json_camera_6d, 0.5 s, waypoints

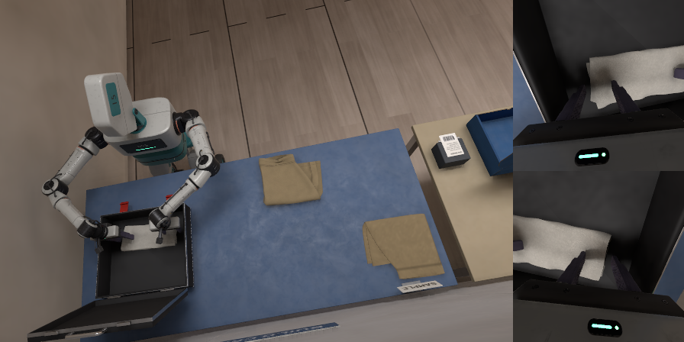R -648 332 1594, 25 34 91, -96 21 19, 62. L -412 293 1580, -2 38 92, -99 11 -6, 62. Base. Camera 1556, -12 -36 -92
{"right": {"position": [-0.648, 0.332, 1.594], "rotation": [0.124, 0.917, -0.379, -0.960, 0.207, 0.187], "gripper": 0.062}, "left": {"position": [-0.412, 0.293, 1.580], "rotation": [0.122, 0.917, -0.379, -0.992, 0.106, -0.063], "gripper": 0.062}, "base": [0.000, 0.000, 0.000]}

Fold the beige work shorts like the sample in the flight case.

{"right": {"position": [-0.666, 0.283, 1.469], "rotation": [0.124, 0.917, -0.380, -0.985, 0.160, 0.064], "gripper": 0.062}, "left": {"position": [-0.425, 0.243, 1.454], "rotation": [0.123, 0.918, -0.378, -0.986, 0.156, 0.059], "gripper": 0.062}, "base": [0.000, 0.000, 0.000]}
